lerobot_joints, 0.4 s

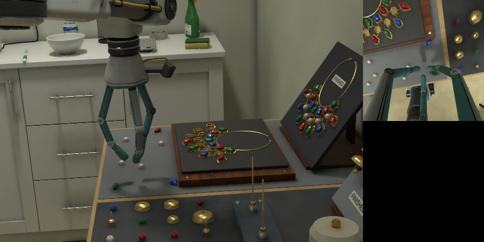R joints 105 45 -107 114 -89 78 16, 445 -121 54, 1 0 -100, -62 -79 -1, 20, tips 0 -16 199, 14 8 200, -14 8 199. Torso joints 293. Base. Camera 569 -1212 489, -2 95 -32, 100 1 -4
{"j1.pos": 104.6, "j2.pos": 45.1, "j3.pos": -107.3, "j4.pos": 113.6, "j5.pos": -88.5, "j6.pos": 77.5, "j7.pos": 15.6, "grip.pos": 11, "thumb_x.pos": 0.0, "thumb_y.pos": -16.2, "thumb_z.pos": 199.4, "index_x.pos": 14.3, "index_y.pos": 8.3, "index_z.pos": 199.5, "middle_x.pos": -14.3, "middle_y.pos": 8.2, "middle_z.pos": 199.5, "t1.pos": 293.2, "forward.pos": 0.0, "left.pos": 0.0, "turn_left.pos": 0.0}

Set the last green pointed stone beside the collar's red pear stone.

{"j1.pos": 103.3, "j2.pos": 52.0, "j3.pos": -109.0, "j4.pos": 119.4, "j5.pos": -91.6, "j6.pos": 76.9, "j7.pos": 17.9, "grip.pos": 11, "thumb_x.pos": 0.0, "thumb_y.pos": -16.2, "thumb_z.pos": 199.4, "index_x.pos": 14.2, "index_y.pos": 8.7, "index_z.pos": 199.5, "middle_x.pos": -14.5, "middle_y.pos": 8.2, "middle_z.pos": 199.4, "t1.pos": 293.1, "forward.pos": -0.1, "left.pos": 0.0, "turn_left.pos": 0.0}
